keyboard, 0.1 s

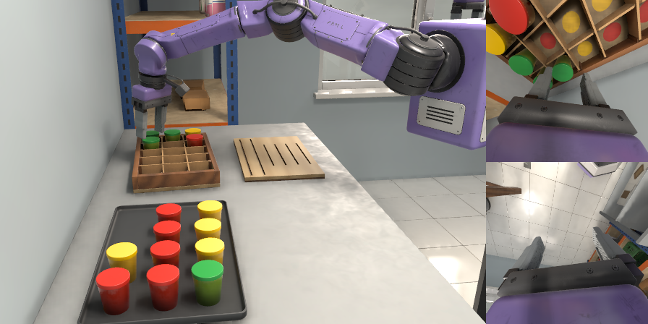R 709 124 1522, 0 100 0, -85 0 -53, 94. L -245 333 1154, -14 99 9, -57 0 -82, 56. Base. Camera 425, 0 35 94, 100 1 0

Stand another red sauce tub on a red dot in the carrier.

L> d6 r2 s23 k1 l1
